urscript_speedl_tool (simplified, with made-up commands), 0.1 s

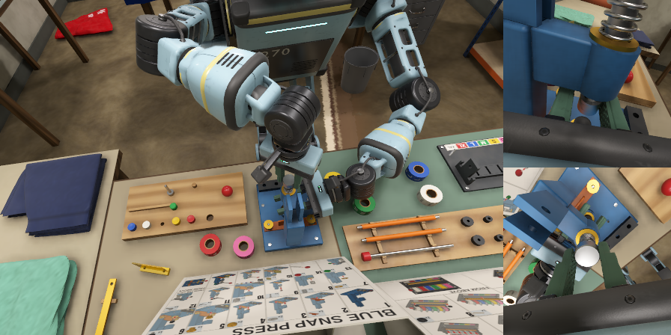R 35 529 296, 0 100 0, -88 0 48, 29. L 15 645 288, -97 18 -18, -18 0 98, 28. Base. Camera 734, -8 84 53, 100 9 0

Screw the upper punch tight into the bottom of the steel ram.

right: speedl(in_tool([0.000, 0.000, 0.000, 0.00, 0.00, 0.00]), a=5)
right: rq_move(209)
left: speedl(in_tool([-0.003, 0.037, 0.020, 0.00, 0.00, 0.00]), a=5)
left: rq_move(192)
set_base([0.000, 0.000, 0.00])
